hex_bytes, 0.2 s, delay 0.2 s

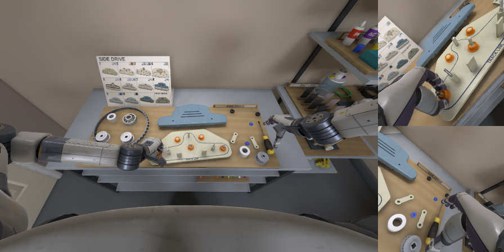R 360 514 326, 0 100 0, 0 0 100, 96, tips 15 -12 123, 21 106 124, 4 106 125, -13 107 122, -28 104 102. L -150 622 281, 1 100 1, -26 1 -96, 19, tips 15 -29 124, 23 -62 125, 6 -63 125, -10 -43 56, -22 -41 50. Base. Head 0 54. Camera 676, 0 81 58, 100 0 0

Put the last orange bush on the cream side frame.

800800800800800800000800800800800800800800800800800800800800800800800800800800800800C8E7F38A182480B7A78157FD79A81A800800800800800800800800800800800
